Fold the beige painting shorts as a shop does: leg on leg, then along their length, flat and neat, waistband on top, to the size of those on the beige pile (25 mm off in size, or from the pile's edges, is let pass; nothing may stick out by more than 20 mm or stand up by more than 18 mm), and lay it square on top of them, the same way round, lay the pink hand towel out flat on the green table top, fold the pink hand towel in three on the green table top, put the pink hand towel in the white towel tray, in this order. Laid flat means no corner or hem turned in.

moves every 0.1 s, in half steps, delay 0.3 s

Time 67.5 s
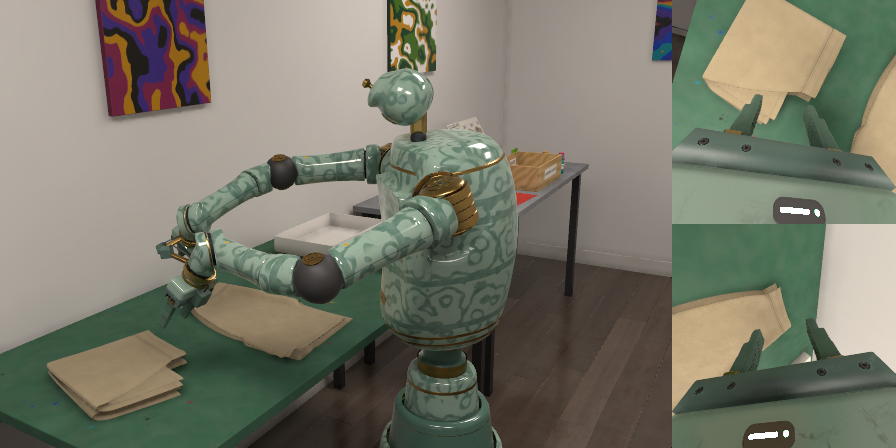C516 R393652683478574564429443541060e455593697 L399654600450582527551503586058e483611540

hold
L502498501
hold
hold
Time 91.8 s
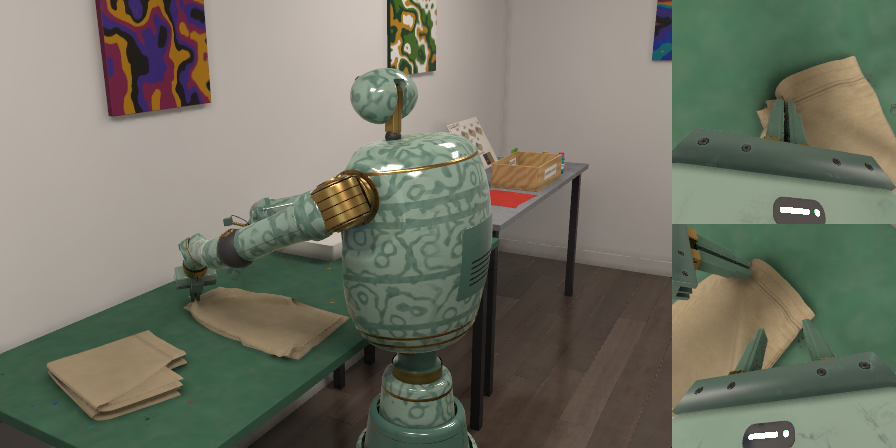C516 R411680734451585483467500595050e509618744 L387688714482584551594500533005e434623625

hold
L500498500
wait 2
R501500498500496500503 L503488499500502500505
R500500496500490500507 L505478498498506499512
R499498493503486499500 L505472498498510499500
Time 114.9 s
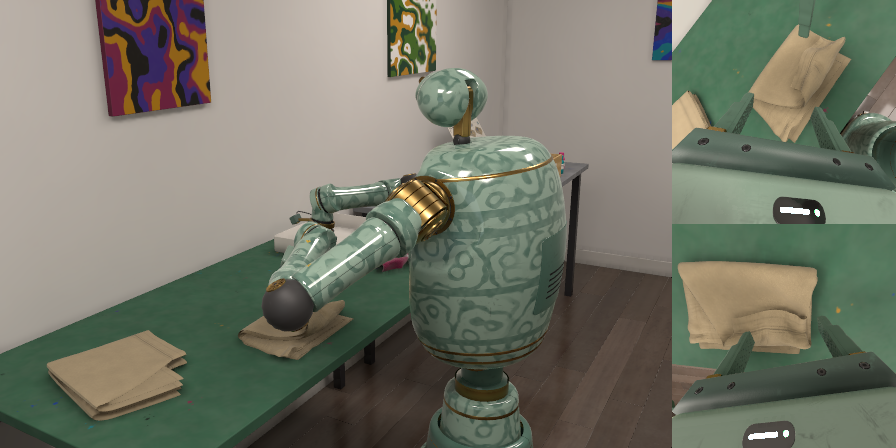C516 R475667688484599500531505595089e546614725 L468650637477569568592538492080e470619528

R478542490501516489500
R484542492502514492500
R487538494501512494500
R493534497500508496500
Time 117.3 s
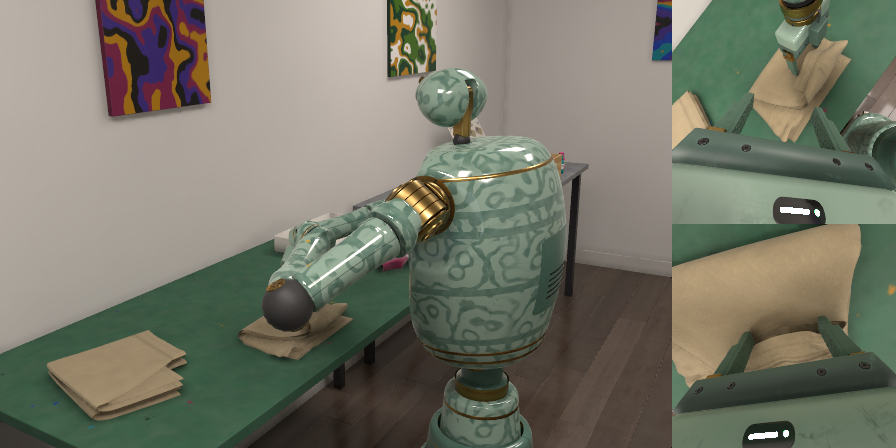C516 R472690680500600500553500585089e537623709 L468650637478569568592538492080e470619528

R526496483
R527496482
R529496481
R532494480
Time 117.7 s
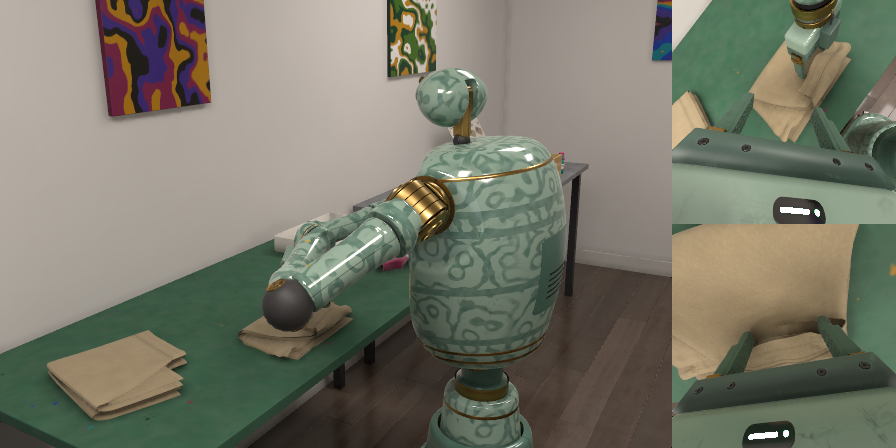C516 R477689677500600500553500584089e539623712 L468650637478569568592538492080e470619528

R534492481
R534492481
R535490479
R535486479
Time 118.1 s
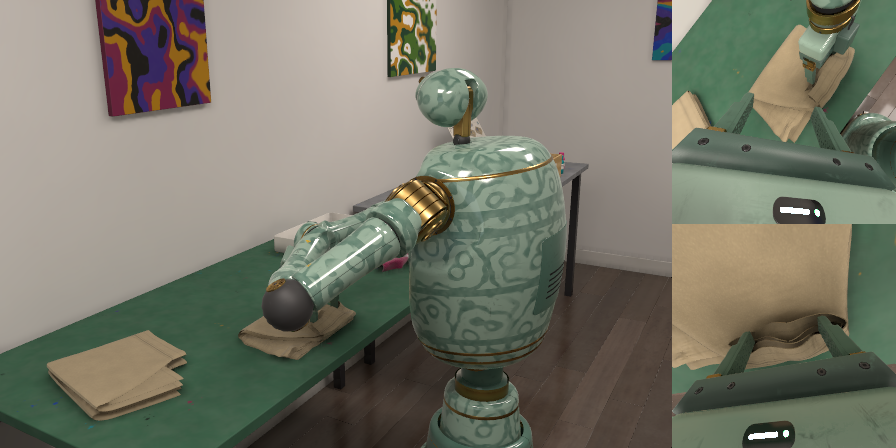C516 R484688673500600500553500584089e541624715 L468650637478569568592538492080e470619528

R535484479
R535480477
R533476478
R522474486500496500500
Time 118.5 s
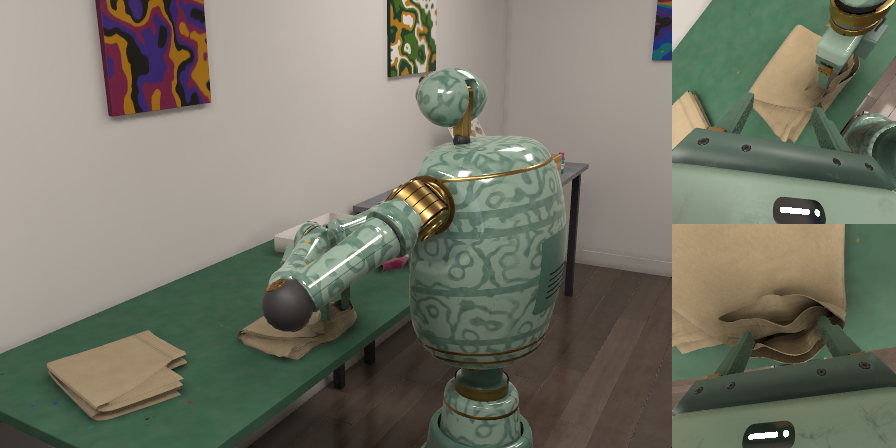C516 R491686668500600500554500584089e543623717 L468650637478569568592538492080e470619528

R512474494500492500500
R506474501501488498500
R504474506501486498500
R504474511498484499500
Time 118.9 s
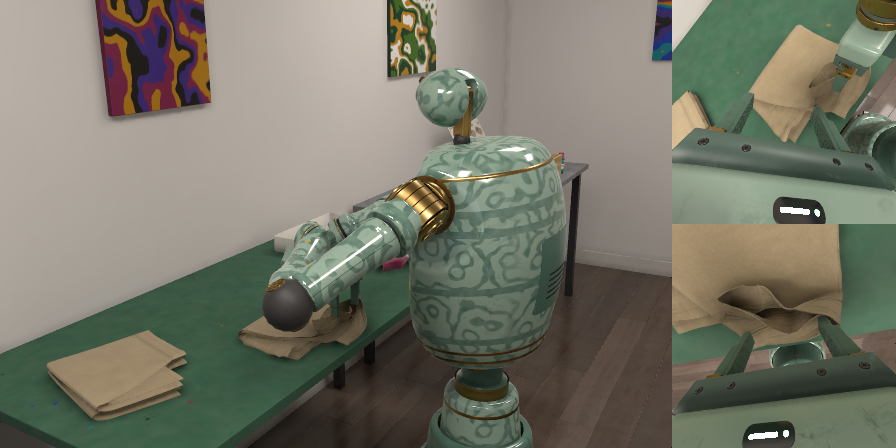C516 R497680665499600500552500585089e544620720 L468650637478569568592538492080e470619528

R505474513500486500500
R506474516500488500500
R506476516500486500500
R504478520500488500500
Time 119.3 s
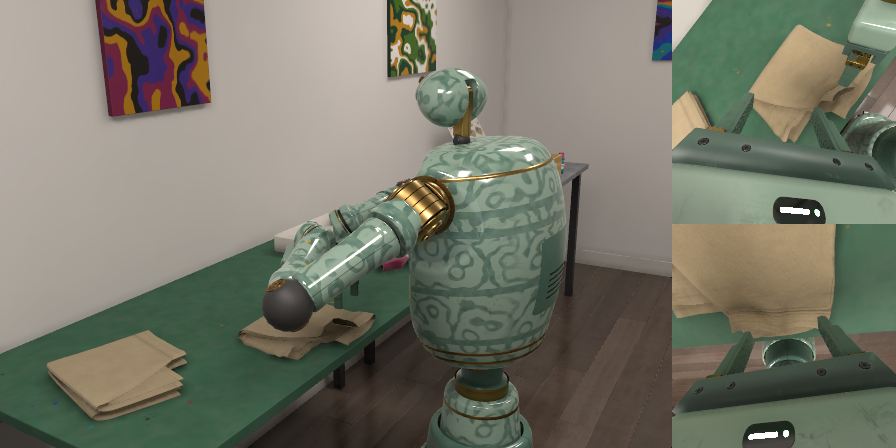C516 R498675666500600500542500591089e544617722 L468650637478569568592538492080e470619528

R504480520500490500500
R505482518500490500500
R507482519500492500500
R506482520501492498500
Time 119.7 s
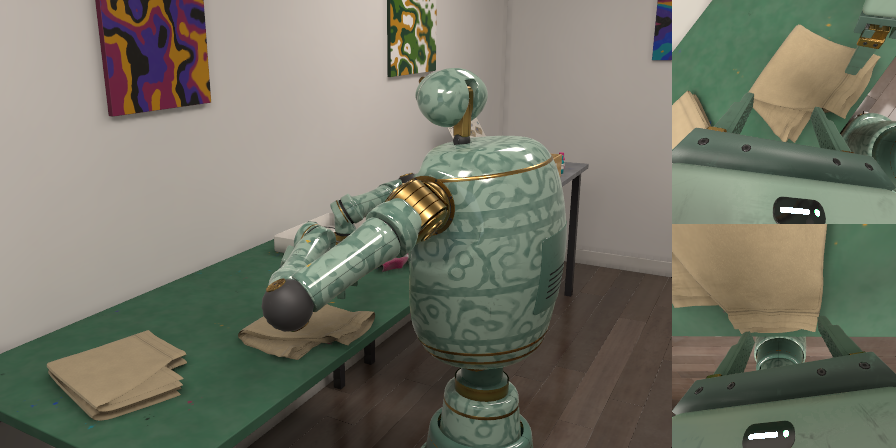C516 R499670670500600500534500594089e545613725 L468650637478569568592538492080e470619528

R504484520501492498500
R503486517500494500500
R506486516500494500500
R505486518500494500500
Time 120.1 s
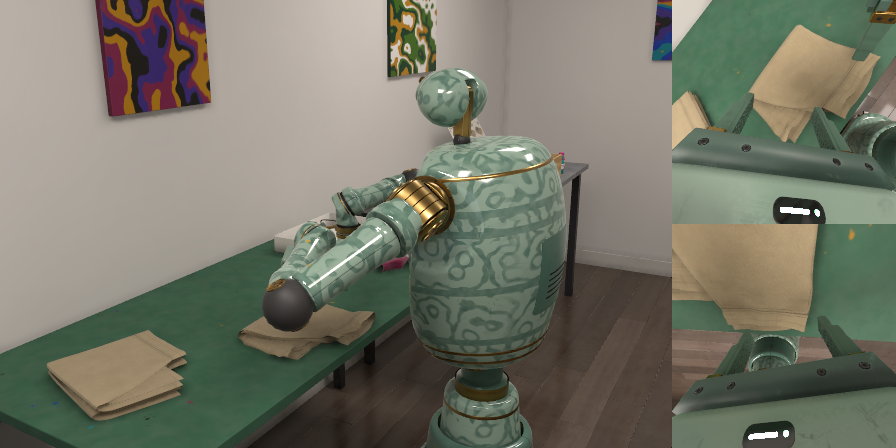C516 R500666675500600500527500596089e548611728 L468650637478569568592538492080e470619528

R503486517500494500500
R502492510
hold
hold
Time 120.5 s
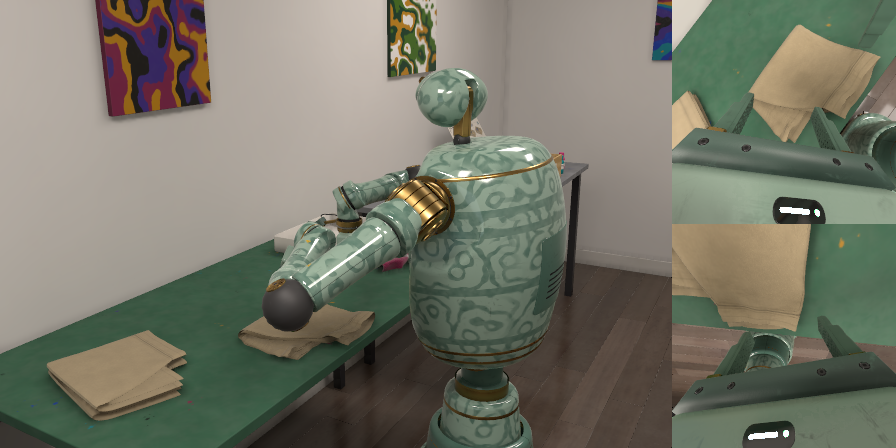C516 R500663679500600499522501597089e550609731 L468650637478569568592538492080e470619528

R497500501500496500500 L497500501497502501500
R496500505501492498500 L495500502496502500500
R492500507501490498500 L494500504495502497500
R492498507502488501500 L494500504495504497503
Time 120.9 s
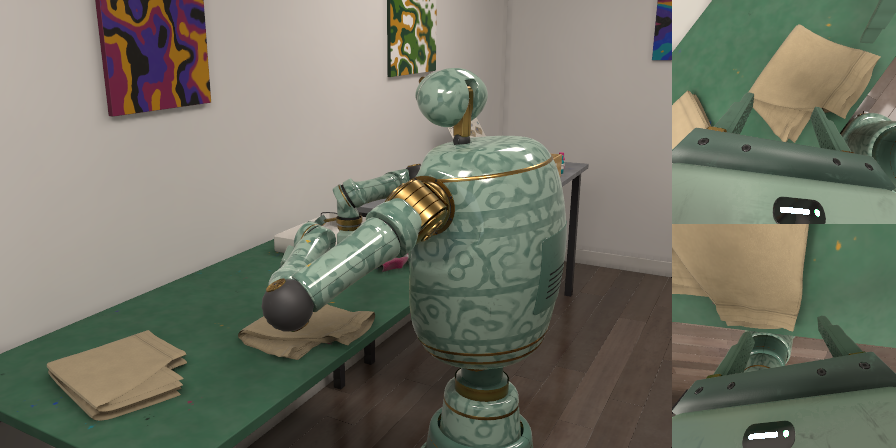C516 R500662679500600499521500598089e551608731 L468650637478570568592538491080e470619528

R492500507500486500500 L492502503492504498500
R490500506501486498500 L491502505492504498500
R488500507501486498500 L490504506492504498500
R487500509501484498503e495510493 L488504506492506498500
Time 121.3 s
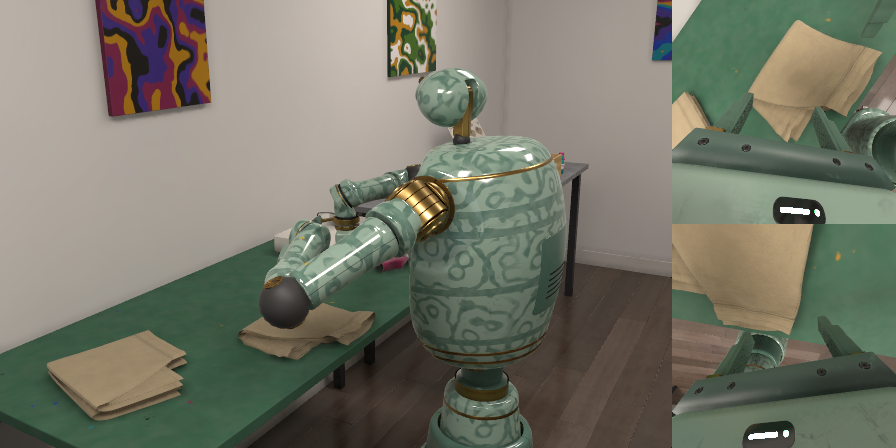C516 R499662681501600500512500599089e550608731 L466651638480573566592536487083e468619530

R487500509503480499500 L488506506490506497500
R484502510503478499500 L488506507488506497503
R481504511501478498500 L487508509488506497500
R481504511502476496500 L486510511487506496503
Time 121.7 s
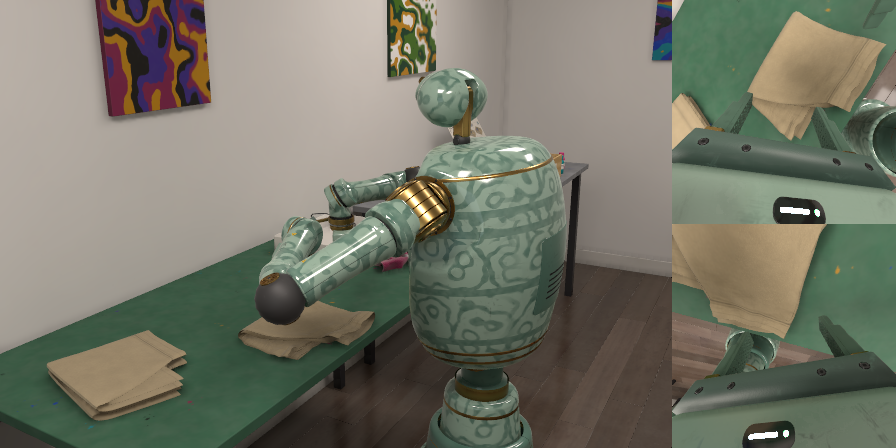C516 R496663683503600501500499600092e549609730 L463652639484577561592534481083e466618533

R481504511502474496500 L483510512487506496500
R480504510501474498500 L483512512487508496500
R478506509503472499500 L485514513485508495500
R477508511503470499500 L484514515485508495503
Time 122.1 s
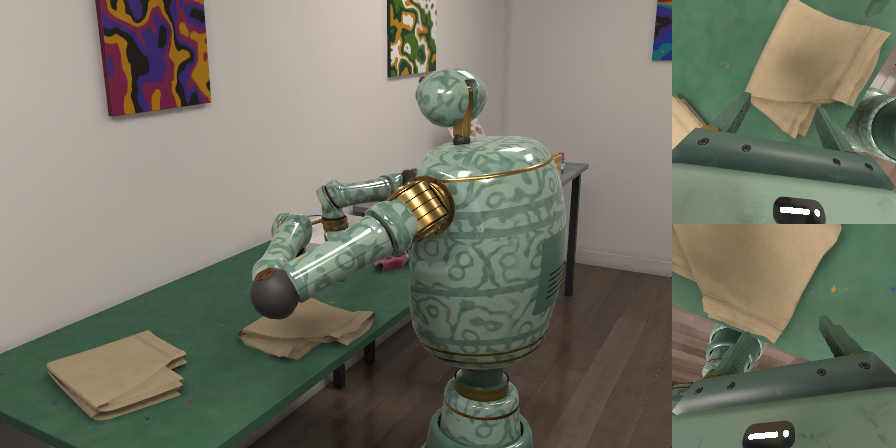C516 R492663685505600503481498598092e547610728 L460654642489583554592529474088e463618539

R477510511502472496500 L484518515484508497500
R476510508502472496503 L484520515486508498500
R479510508503472499500 L484518515487508496500
R480510506503472499500 L484518515487508496504
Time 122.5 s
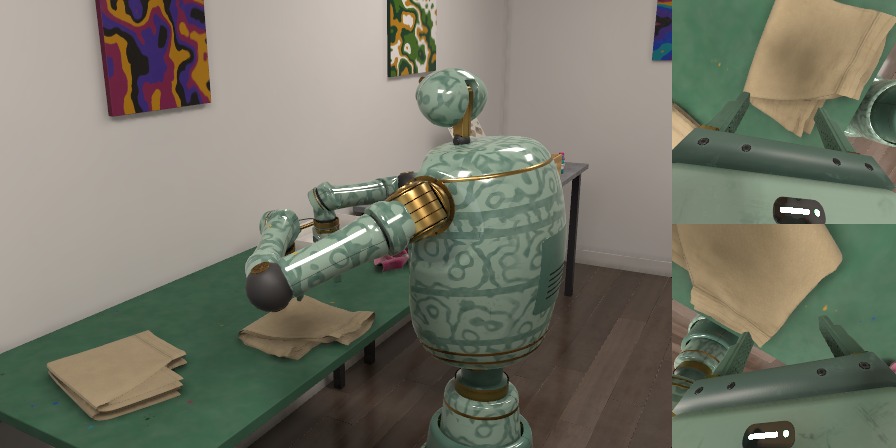C516 R486665688506600505460498592092e544612725 L457657645496589545591522465091e460618547

R479510508501474498500 L486520515486508498500
R480510506501476498500e488516479 L486520515486506498500
R480512506503478499500 L487520514488506497500
R483514503503478499500 L488522512488506497500
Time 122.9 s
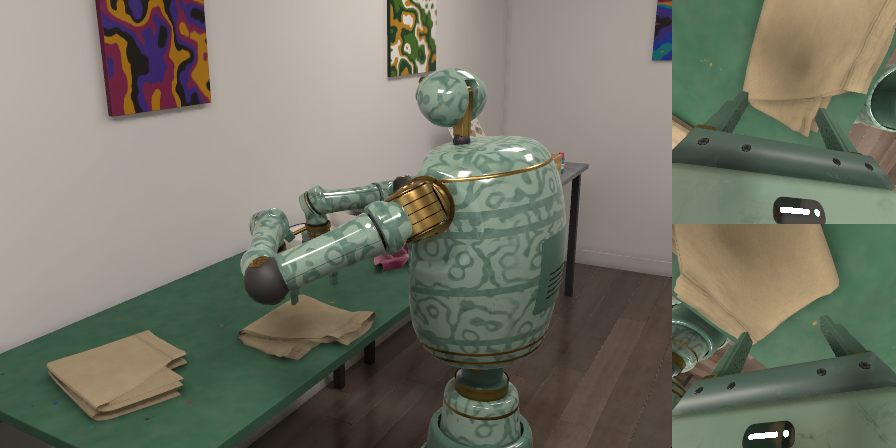C516 R481668690507600507441498581095e541614721 L453662649501594535589515457095e458618556

R484520501501480498500 L488526512490506497500
R486524502501482498500 L491528514492504498500
R486526502503484499500 L492532512492504498500
R488526501502486501500 L493532510492504498500
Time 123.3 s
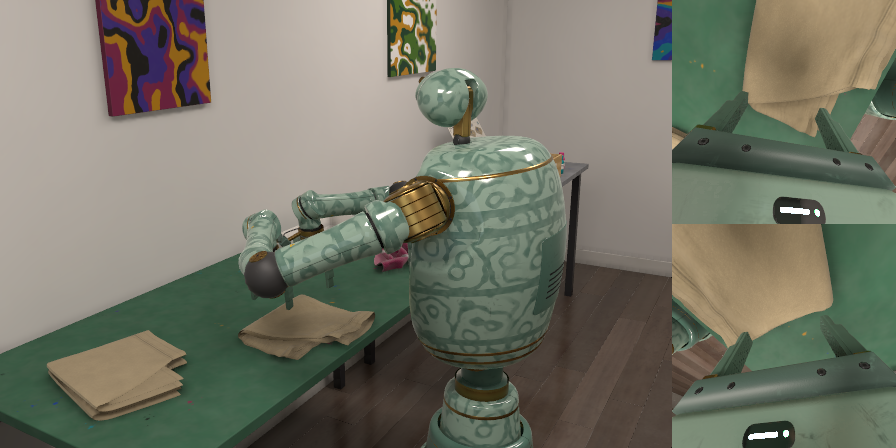C516 R477671691507599509428499569095e539617716 L450667652505597525587508451095e457618565

R490526502500488500500 L494532508494504499500
R490524502501488498500 L496528509494502499500
R491522500501488498500 L496526509494502499500
R492520498502490501500 L495522506496502500500
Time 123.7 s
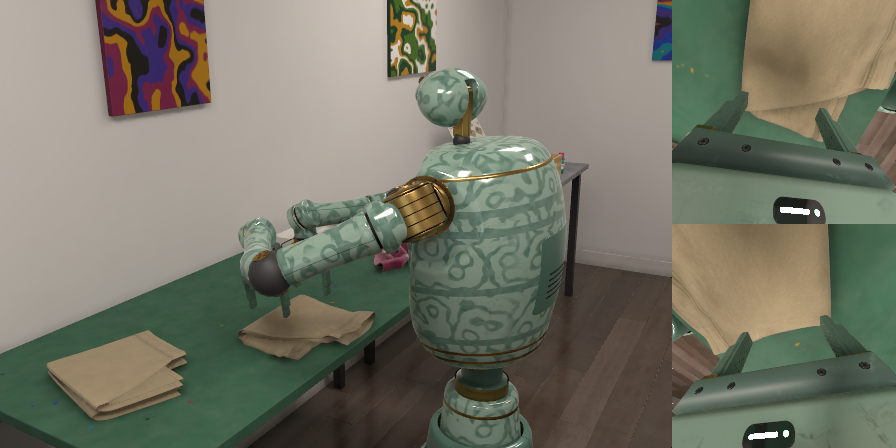C516 R474677691507599511420499560095e537620712 L448675654508598519585503448095e458620572

R496512500 L498512504
L502502501500502500500
hold
hold
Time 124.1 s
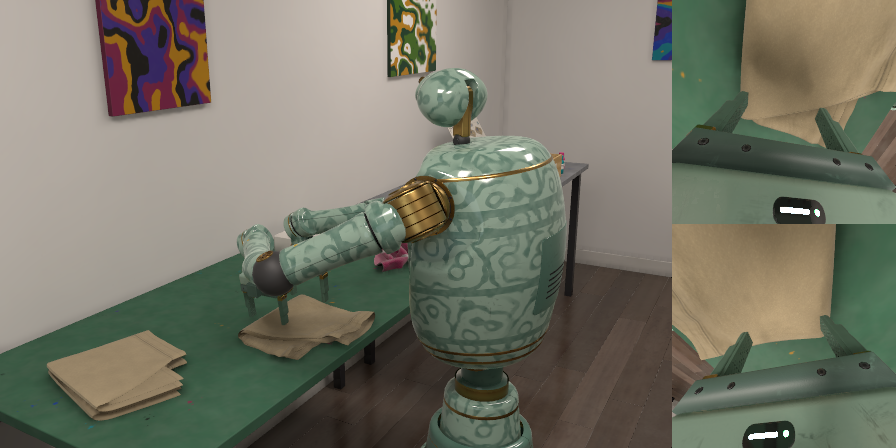C516 R472682691507599512416500554095e536623709 L447680656509599515585500447095e460622577

R500504500 L502504505
R500510500498500499500 L505510509500498500500
R500516500 L505518507
R500522500 L505524507
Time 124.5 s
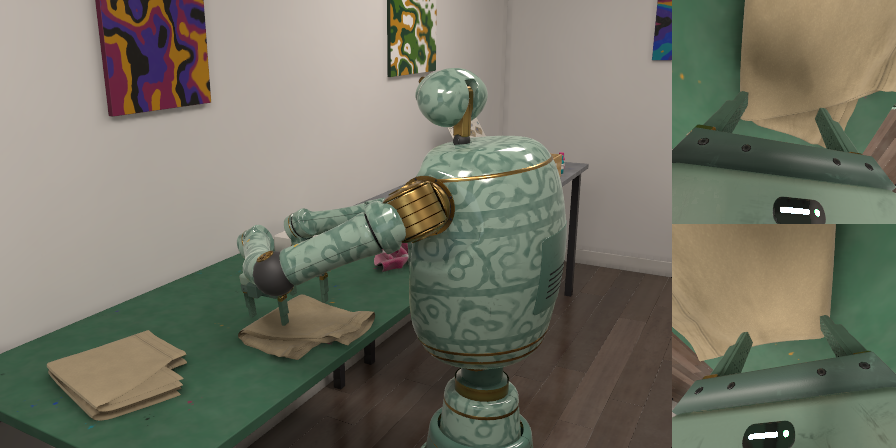C516 R472682691507599512416499554095e536623708 L447681656509599515584500446095e460622578

R501526498 L505526504
R503526499 L502524501
R502522501 L501520498
R500516500 L501516498
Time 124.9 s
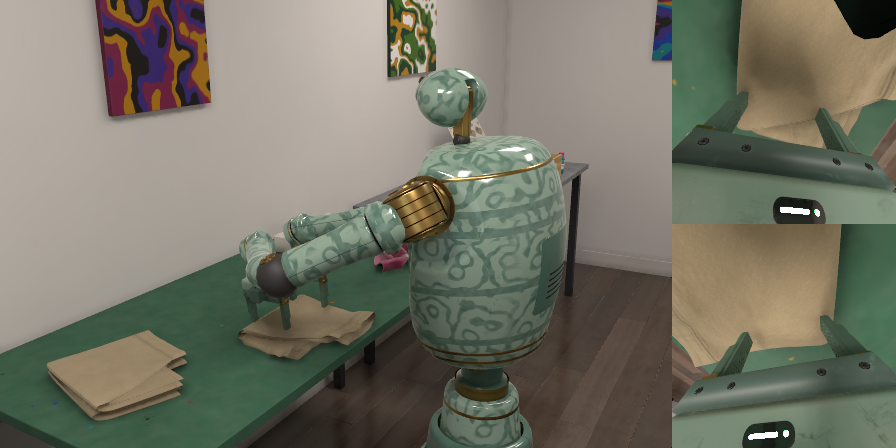C516 R472687691508599511416500554095e536624707 L448685658509599515585500447095e461624580

R501508498 L500508500
L500502500
hold
hold
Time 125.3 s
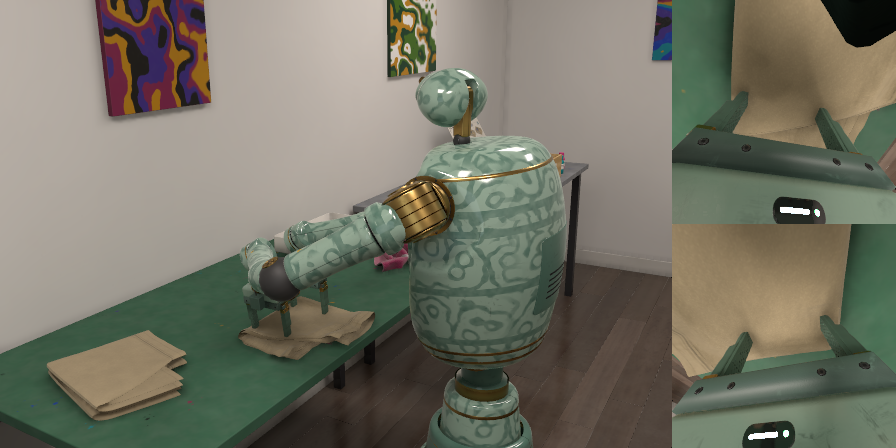C516 R472691691507599511416500554095e536626705 L448690658509599515585500447095e463626581

R500502500 L500502500
R500504500 L500504500
R500506500 L503506499
R502508501 L501508498
R502508501
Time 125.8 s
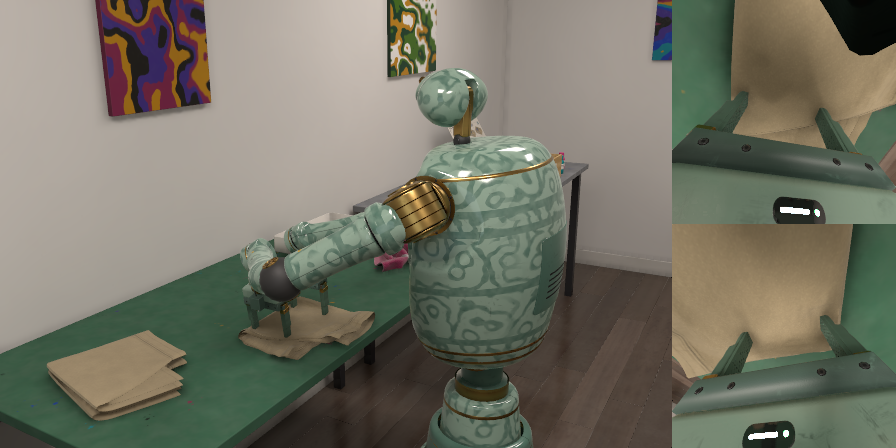C516 R472692691507599511416500554095e536627705 L448690658509599515584500446095e463626581

R500508500 L500506500
R500508500 L500508500
hold
hold
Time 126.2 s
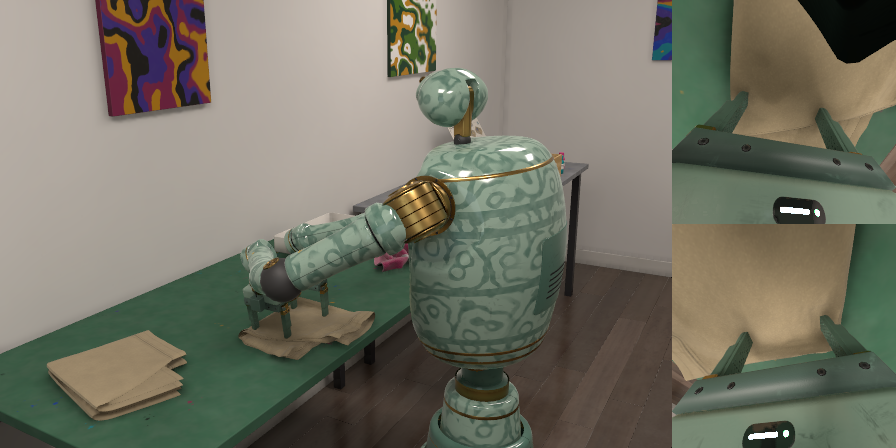C516 R472693691507599512415500553095e536627705 L448690658509598515584501446094e463627581

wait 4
R503506499501500498490 L502508496498500499492
R506508496501500498490 L504508495
R509508495500502500490 L507508495499498497492
R509506495498502499493 L510508494
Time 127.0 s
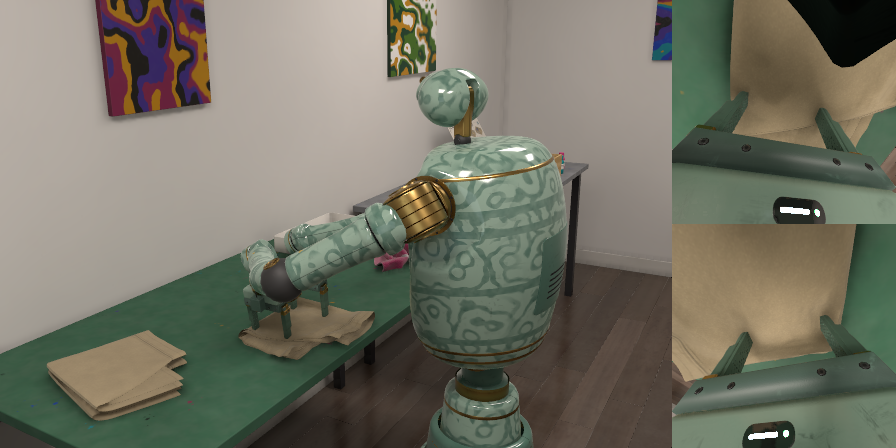C516 R472693691507599512415500553095e536627705 L448691659508598515584501446094e463627581

R512508494498500499490 L511508492498500499491
R512508494500500500491 L511508492
R511508496501500498490 L510508494499500497492
R509508495 L510510494
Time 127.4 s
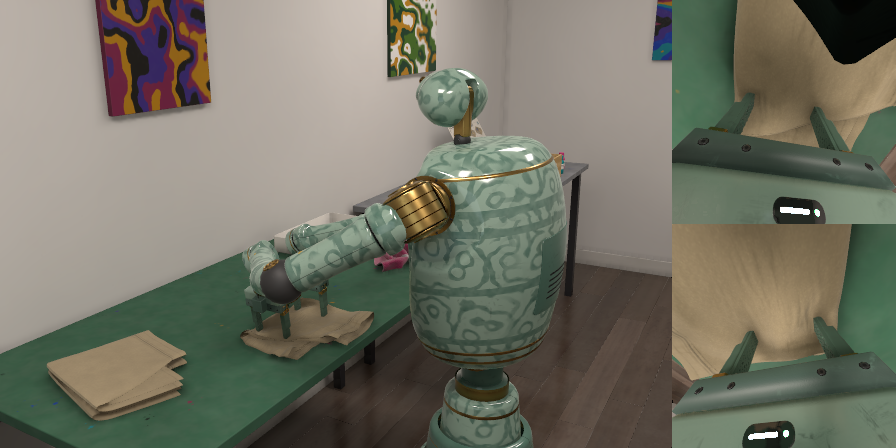C516 R473693690507599511416500554074e537627705 L449691658508598516585501447070e463627580

R509508495501500498490 L511510492498500499492
R512508494 L511508492
R512508494498500499492 L511510492499500497491
R512510494 L511510492
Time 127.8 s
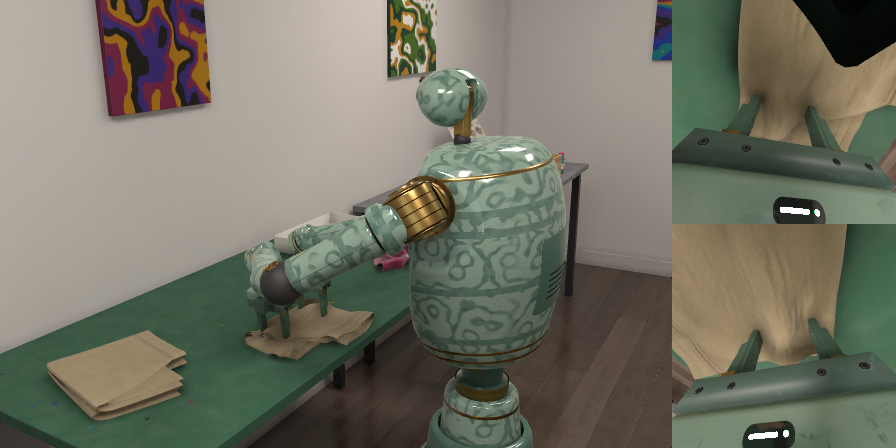C516 R475693689507599512415500553055e538628706 L451691657508598516585501447055e463628578

R511508496501500498490 L511510492498500499492
R512508494501500498490 L511510492
R511510496500502500493 L510510494498500499491
R511508496 L511508492
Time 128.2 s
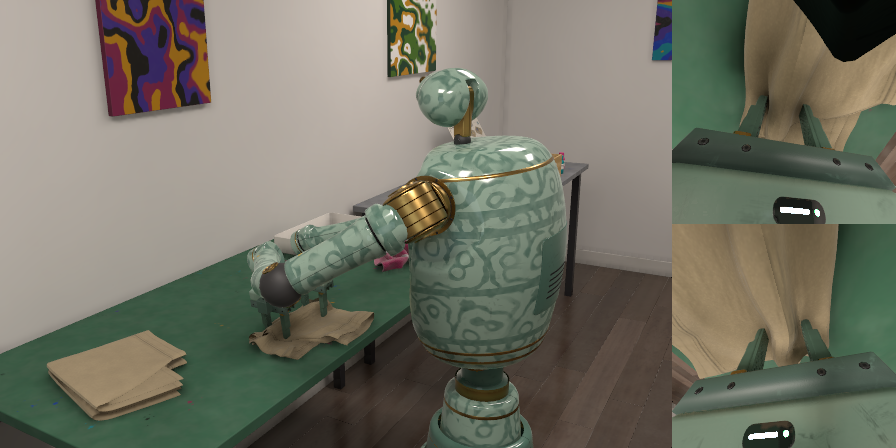C516 R476693688507599511415500553038e539629707 L453691656508598516585501447039e463628576

R514508494499500497490 L513510491499500497490
R520510490499500497490 L518510486499500497490
R520510490501500498490 L518510486498500499490
R514508494501500498490 L511510490498500499490
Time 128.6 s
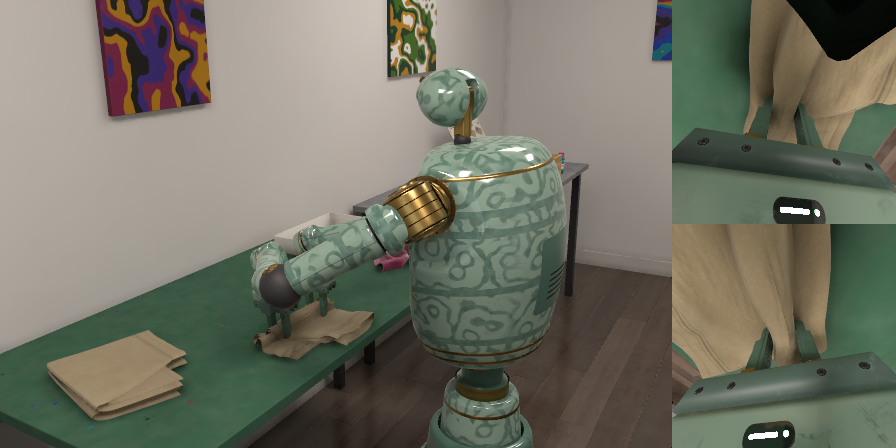C516 R478693687507599511416499554024e540629708 L455691655508598516585502447023e463628575

R507510499499500497491 L504510495496500498491
R504510500499500497491 L502510496496500498491
R504510500499500497492 L502510496498500499492
R504510500501500498492 L502510496500500500492
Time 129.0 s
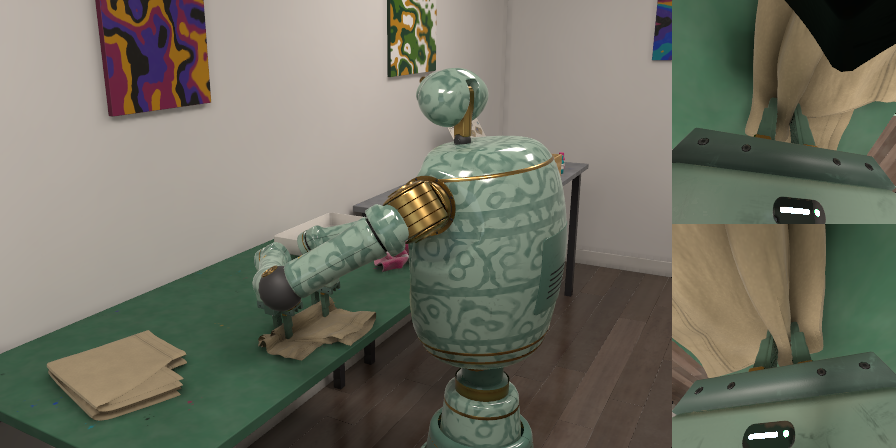C516 R481693686507599512416499554015e542630709 L457691653508598516585501447016e463628573

R504510500501500498493 L502512496498500499492
hold
hold
hold
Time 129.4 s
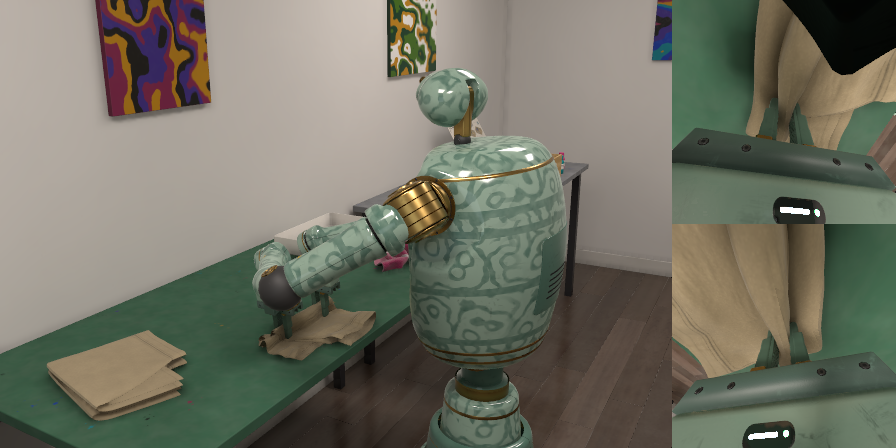C516 R481693686507599512416499554015e542630709 L457691653508598516585501447015e463628573

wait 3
L502508496
R504500500 L504500495
R506488501 L504488495
R507478499 L504478497
R505472498 L504472497
R504468500 L502468496
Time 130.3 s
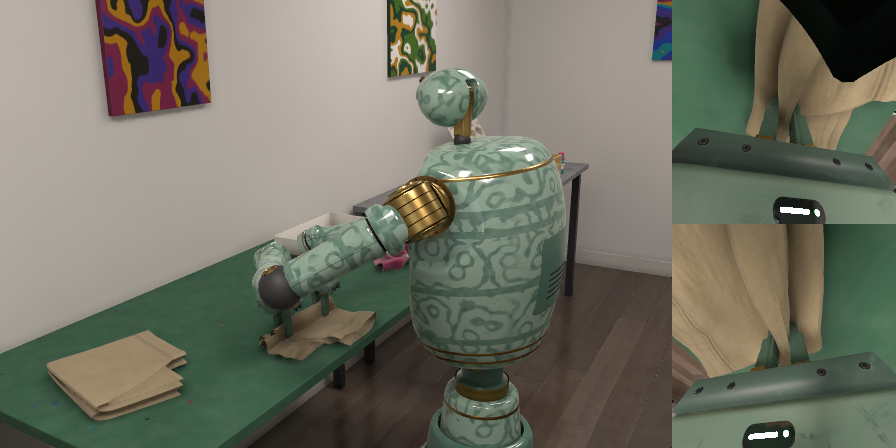C516 R481692685507599512416500554014e542630710 L457690653509598515585501447015e463628573

R504466500 L504464495
R505460498 L504460495
R506454496 L504454495
R506450496500498500500 L505450494500498500500
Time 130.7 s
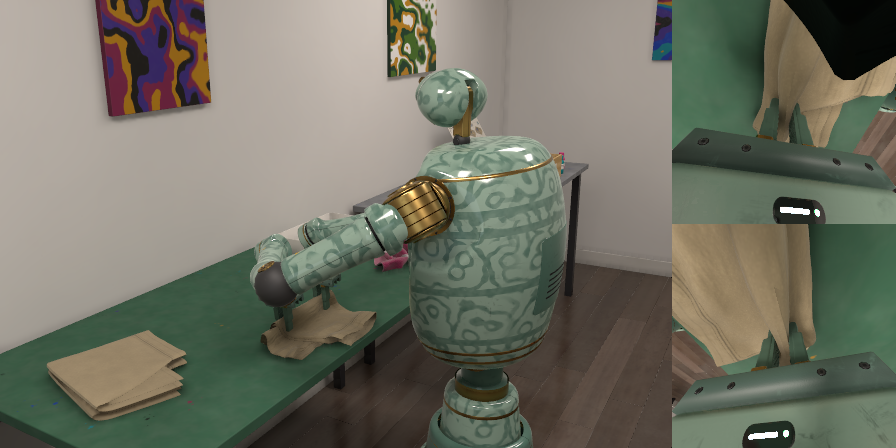C516 R482686685508599512416500554014e541627712 L458684652509599515585500447015e461625572

R506446496 L505444494
R508440497501498498500 L510440494500498500500
R509438495501496498500 L511438492500496500500
R510438494500496500500 L511438490500496500500
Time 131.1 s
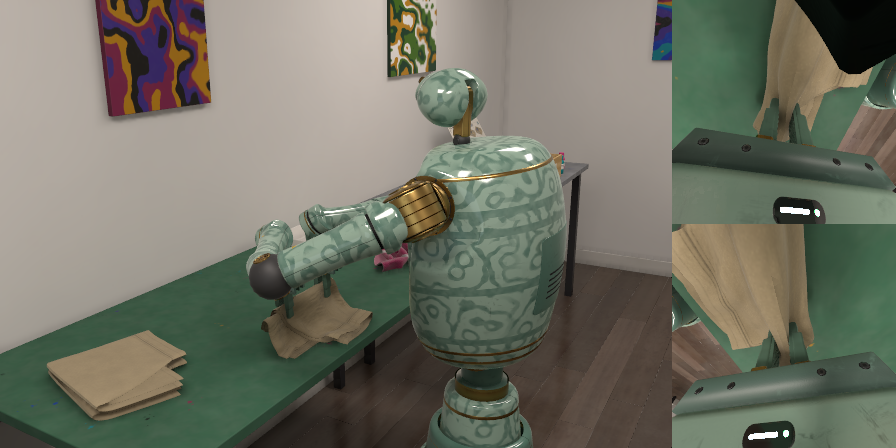C516 R482677684507599511415500553014e540622715 L459675651509599515585500447015e458620570

R511442496500496500500 L513440491500494500500
R513450502501494498500 L516448494500494500500
R515458505501492498500 L520456501498494499500
R517462519500490500500e512480521 L527462513498490499500
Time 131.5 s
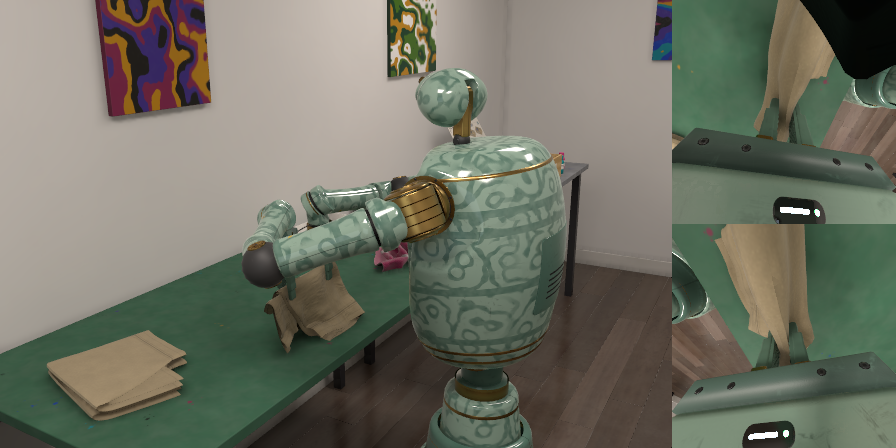C516 R484663683507599512414500551014e539613719 L461661650508598515586501449015e456613569

R521464539500488500500e524486529 L535464528500486500500
R523466558501484498500 L543466545500484500500
R526468570501480498500 L550468557500480500500
R529474578500478500500 L555472566502478501500
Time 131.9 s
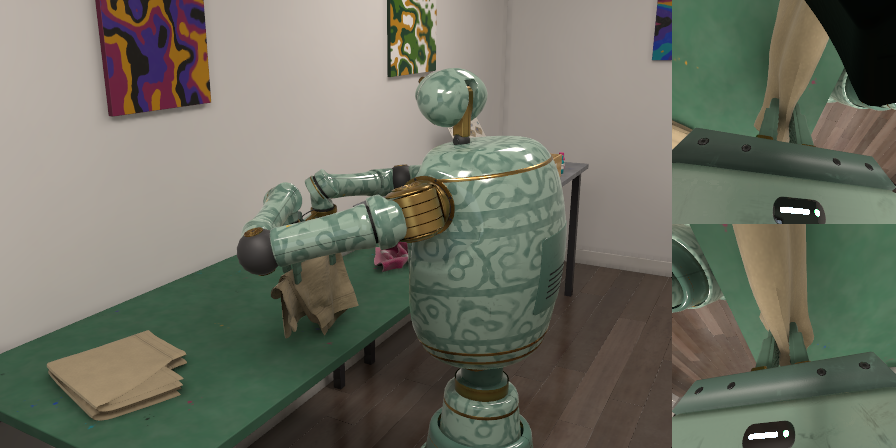C516 R487654685506599512411500546014e540606723 L466652650507599515589500454015e454606570

R531476584500478500500 L557474572502478501500
R532482582503478499500e554506535 L557480572500476500500
R530488576503480499500 L557486567500478500500
R528494567502482501500 L556492560502480501500e527492568
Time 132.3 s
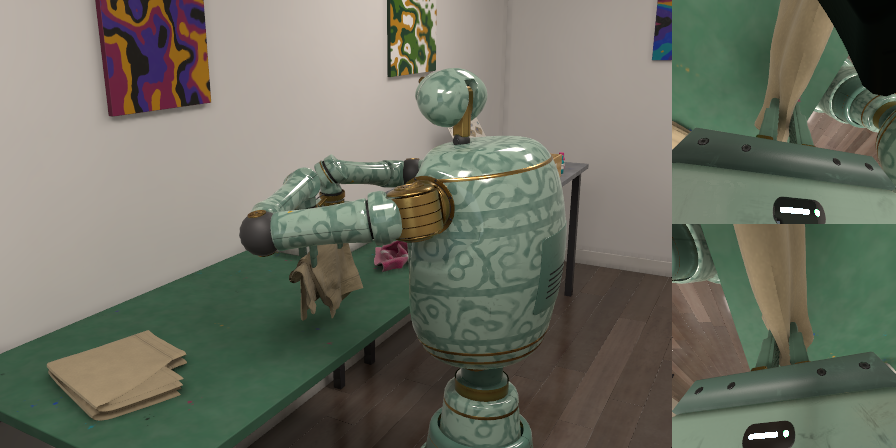C516 R492647700505599512406500533014e549603732 L476645662505599516594500467015e454600583

R528496558502482501500 L553496552502480501500
R529498551501482498500 L551498547502482501500
R528500549501484498500 L550498544502484501500
R527500546502486501500 L548498543503484499500
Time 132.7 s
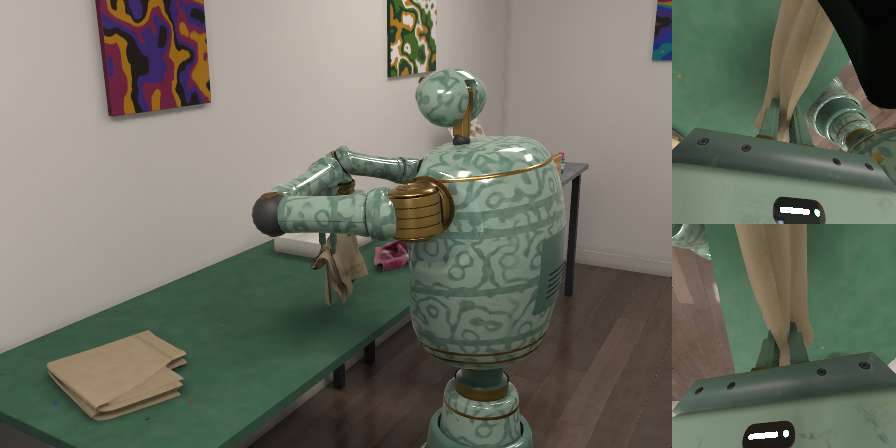C516 R499644716502599513402500518013e561605739 L489642677503599516598500482014e459596601

R528498542502488501500 L545498539501486498500
R527498537500488500500e532512507 L544498537500488500500
R524498534500488500500e529514505 L542498533502488501500
R523500531503488499500 L539498530502488501500
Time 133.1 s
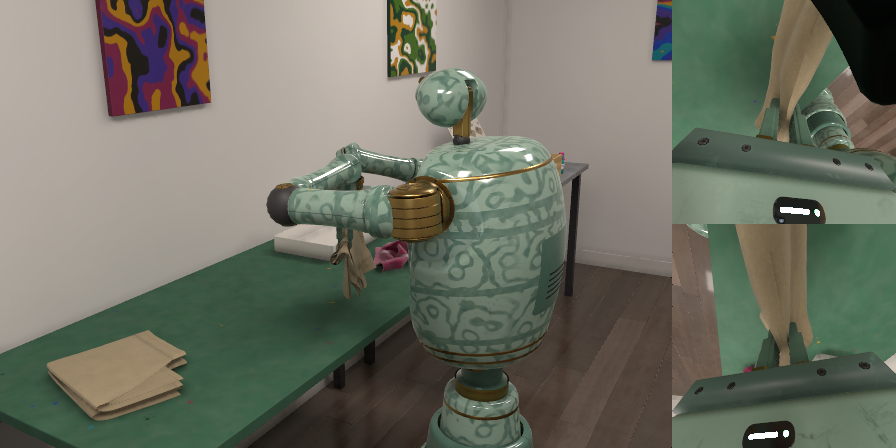C516 R505644727501599513400500506013e570607742 L500642687500599517600501495014e466594613

R522498528503490499500 L536498526500488500500
R519498525500492500500 L534498525501490498500
R518498522500492500500 L533498525503492499500
R517500519500492500500 L529498523502492501500
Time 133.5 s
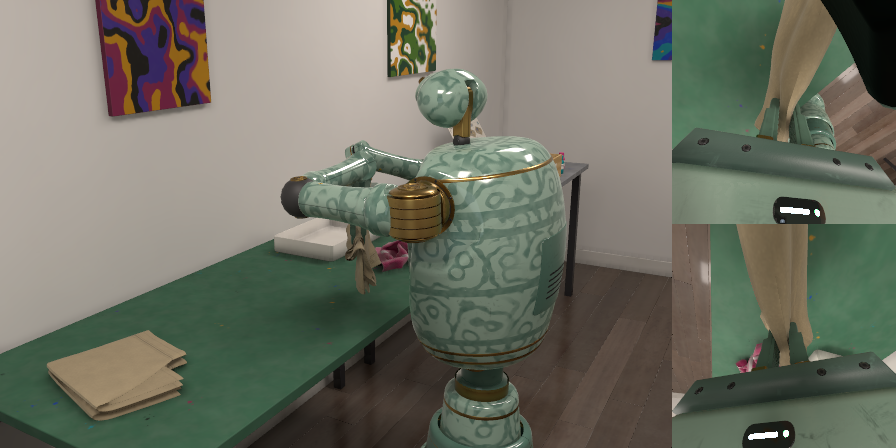C516 R510644735500599514400500497013e578610743 L508642694499599517600501503014e473592622

R517498519500492500500 L526498519500492500500
R516498519502492501500 L524496518500492500500
R513498515502494501500 L524496516500494500500
R509498509 L515498510
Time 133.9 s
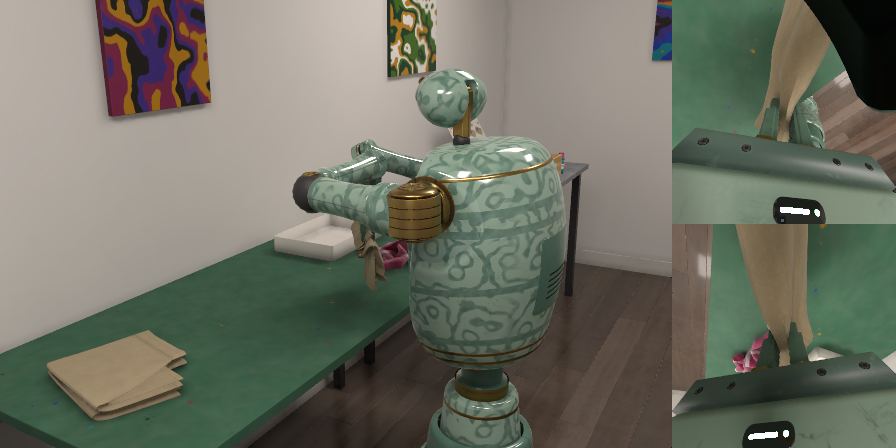C516 R514644741499599513400500491013e583610744 L515642700498599517600501510014e480591628

L505498503503498499500
hold
L499498497
hold
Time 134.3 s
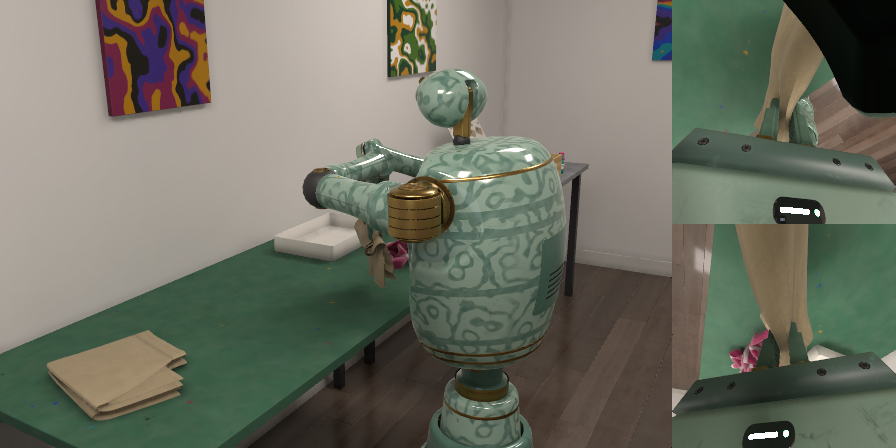C516 R517644744498599514401500486013e586611744 L520642703497599516599501514014e484590631

hold
hold
hold
hold
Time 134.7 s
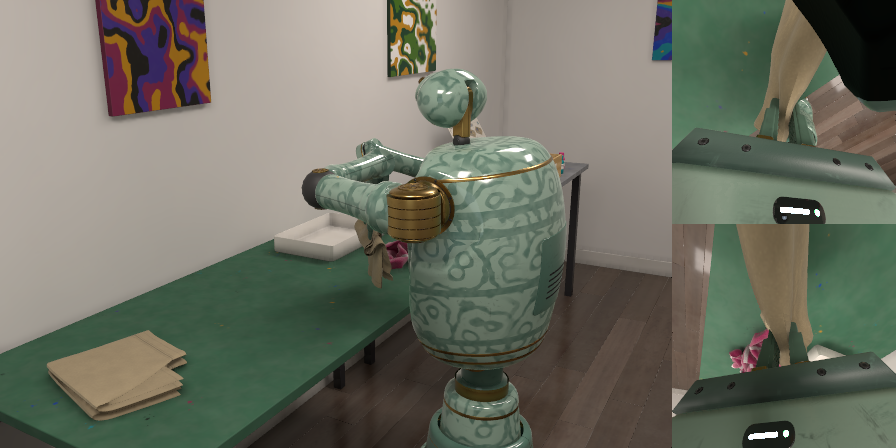C516 R517644744498599514401500487013e586611744 L520642703497598517599500514014e484590631

hold
B501501501
L501498498500498500500 B503503504
B506505508
